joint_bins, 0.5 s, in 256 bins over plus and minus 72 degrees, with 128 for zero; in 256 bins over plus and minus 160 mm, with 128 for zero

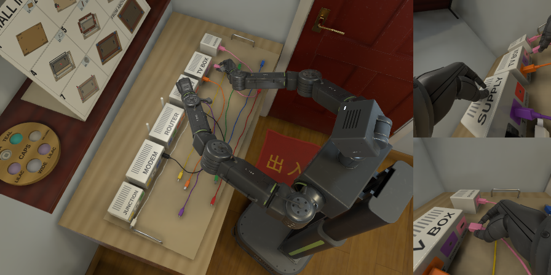R joints 59 25 -73 63 4 -66 146, 725 -226 54, 71 17 -68, 27 -96 4, 4, tips 12 27 105, 13 51 105, 6 38 52, -8 36 47, -19 35 43. L joints 86 8 -119 48 21 -5 89, 741 -10 112, 40 -26 -88, -75 46 -47, 0, tips 13 -34 104, 13 -51 106, 5 -36 62, -8 -34 56, -18 -33 50. Torso joints 729. Base. Camera 151 580 1397, 25 -33 -91, -75 -66 3

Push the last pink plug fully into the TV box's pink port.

129 125 130 121 130 133 126 0 128 128 128 128 128 128 128 128 128 128 128 128 128 128 128 129 129 128 130 128 127 128 97 128 129 128 128 128 128 128 128 128 128 128 128 128 128 128 128 128 128 128
